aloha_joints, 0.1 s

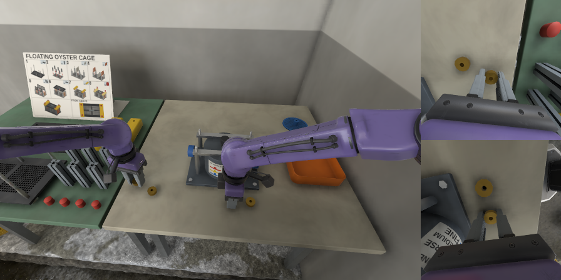R joints 127 18 47 108 -42 -66 -1, 444 -62 17, 0 -1 -100, -100 7 0, 27. L joints 132 41 34 103 -42 -72 45, 505 255 27, 0 -1 -100, 25 97 -1, 27. Torso joints 614. Base. Camera 134 2 556, 74 1 -68, 1 -100 0
[2.301, 0.724, 0.589, 1.800, -0.739, -1.262, 0.780, 0.29, 2.208, 0.307, 0.827, 1.877, -0.730, -1.146, -0.019, 0.29, 0.614, 0.000, 0.000, 0.000]

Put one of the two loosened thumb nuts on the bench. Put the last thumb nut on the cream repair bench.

[2.280, 0.727, 0.580, 1.804, -0.770, -1.230, 0.761, 0.00, 2.206, 0.306, 0.825, 1.878, -0.734, -1.142, -0.019, 0.00, 0.614, 0.000, 0.000, 0.000]
